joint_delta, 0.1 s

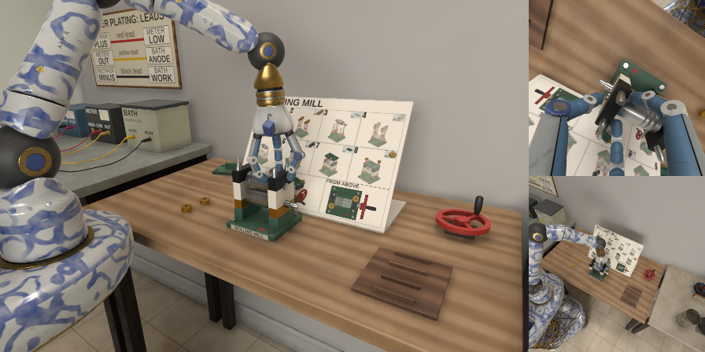R joints 2 27 -42 101 17 56 -139, 429 -276 135, 0 -8 -100, 3 100 -8, 47, tips 0 -31 147, 27 16 147, -27 16 147. Torso joints 473. Base. Camera -169 -658 383, 77 54 -33, 56 -83 -4

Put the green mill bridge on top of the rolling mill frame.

R499497499497497505502501t500498500i501501500m499501500
